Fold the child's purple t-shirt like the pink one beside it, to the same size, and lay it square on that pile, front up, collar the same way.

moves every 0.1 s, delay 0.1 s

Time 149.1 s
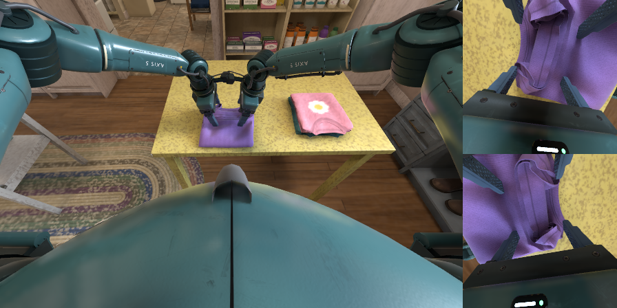C555 R510611373479595522502478598089e571525315 L487609374520595523498523403088e427525314 E500556

R500500492 L500501492
R500500492 L500501492499500500500
R500501492499500500500 L500500491498500500500
R500501491 L501500490
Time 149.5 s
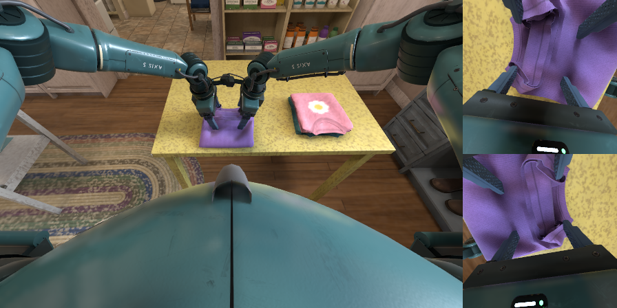C555 R510611369479596520502480598089e573524315 L487610370520596521498522402088e426524314 E500556

R500500490499500500500 L500500491499500500500
R500500490498500500500 L500501490
R500501490 L500501490499500500500
R500501489499500500500 L501501490498500500500
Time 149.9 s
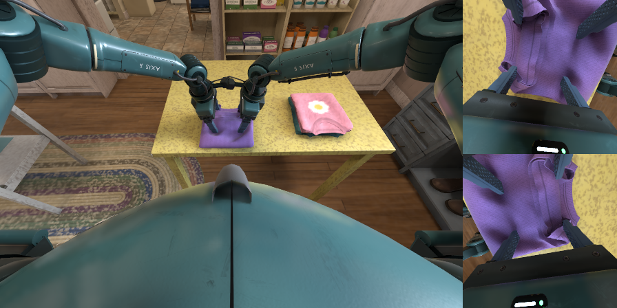C555 R510611365479596518502482598089e574523315 L487610366520596519498520402088e424522314 E500556

R500500490499500500497 L501500490
R500500494 L500500493
hold
hold
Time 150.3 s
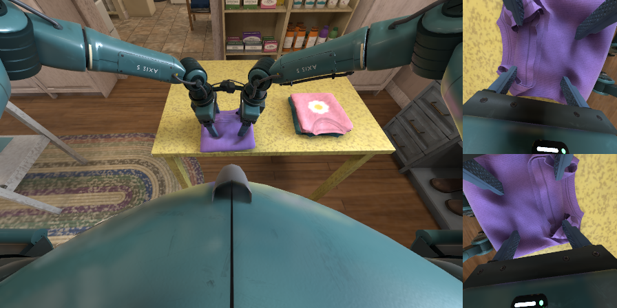C555 R510611361479596517502483599086e575521314 L487610362520596518498518402088e423521313 E500556

hold
hold
R500500500500500500503
hold
hold
